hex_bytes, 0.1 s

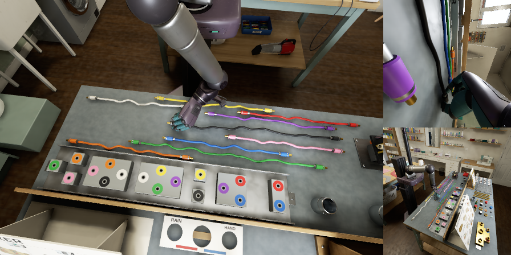R -62 635 308, -75 66 3, -10 -7 -99, 11, tips 12 29 124, 15 66 125, 6 44 75, -10 40 66, -21 39 60. Base. Camera 1506, 1 91 42, 100 -1 0

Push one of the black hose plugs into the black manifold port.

8037FE803800800800DF380181C8018077E07FB800800800800800800800800800800800800
